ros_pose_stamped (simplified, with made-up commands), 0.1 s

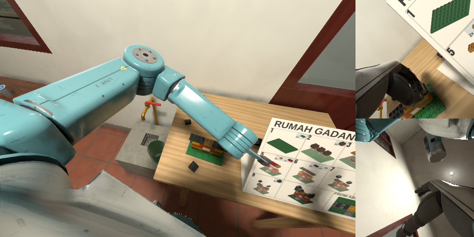R 377 -242 430, 90 21 38, -43 54 72, 96, tips 15 -12 123, 21 106 124, 4 106 125. L 460 -5 106, 0 0 -100, -99 -14 0, 26, tips 15 -28 124, 21 -68 125, 5 -69 125. Base. Head 29 52. Camera 145 36 587, 55 30 -78, 48 -88 0
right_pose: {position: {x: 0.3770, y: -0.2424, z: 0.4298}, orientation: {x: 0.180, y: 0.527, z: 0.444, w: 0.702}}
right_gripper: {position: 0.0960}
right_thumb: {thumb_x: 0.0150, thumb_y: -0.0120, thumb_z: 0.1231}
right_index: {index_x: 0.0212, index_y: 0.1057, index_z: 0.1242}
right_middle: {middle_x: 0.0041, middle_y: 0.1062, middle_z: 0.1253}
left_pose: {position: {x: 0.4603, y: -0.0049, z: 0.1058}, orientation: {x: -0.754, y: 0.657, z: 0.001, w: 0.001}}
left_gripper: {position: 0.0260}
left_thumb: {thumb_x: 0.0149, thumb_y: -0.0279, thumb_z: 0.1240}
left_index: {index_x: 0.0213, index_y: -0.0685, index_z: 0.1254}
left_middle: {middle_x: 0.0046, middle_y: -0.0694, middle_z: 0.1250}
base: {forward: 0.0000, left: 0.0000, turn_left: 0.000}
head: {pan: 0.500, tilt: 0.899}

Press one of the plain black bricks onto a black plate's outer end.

right_pose: {position: {x: 0.3769, y: -0.2420, z: 0.4300}, orientation: {x: 0.180, y: 0.527, z: 0.444, w: 0.702}}
right_thumb: {thumb_x: 0.0150, thumb_y: -0.0119, thumb_z: 0.1231}
right_index: {index_x: 0.0212, index_y: 0.1056, index_z: 0.1243}
right_middle: {middle_x: 0.0040, middle_y: 0.1061, middle_z: 0.1253}
left_pose: {position: {x: 0.4606, y: -0.0041, z: 0.1062}, orientation: {x: -0.754, y: 0.657, z: -0.002, w: 0.000}}
left_gripper: {position: 0.0111}
left_thumb: {thumb_x: 0.0173, thumb_y: -0.0518, thumb_z: 0.1160}
left_index: {index_x: 0.0204, index_y: -0.0517, index_z: 0.1205}
left_middle: {middle_x: 0.0048, middle_y: -0.0615, middle_z: 0.1221}
base: {forward: 0.0001, left: -0.0001, turn_left: 0.000}
